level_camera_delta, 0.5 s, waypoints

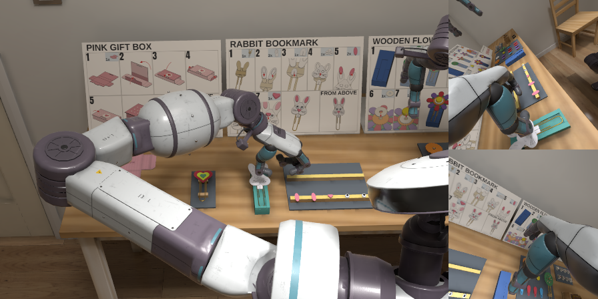R 461 757 1014, 0 100 0, 17 0 99, 119, tips 21 -14 152, 30 130 154, 6 130 155. L 143 972 945, 0 100 0, -100 0 -5, 27, tips 24 -24 134, 25 -89 135, 9 -54 93. Base. Camera 1049, -1 68 73, 100 1 0

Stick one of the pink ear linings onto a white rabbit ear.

L529508491500500500481t500486499i501512500m500500500
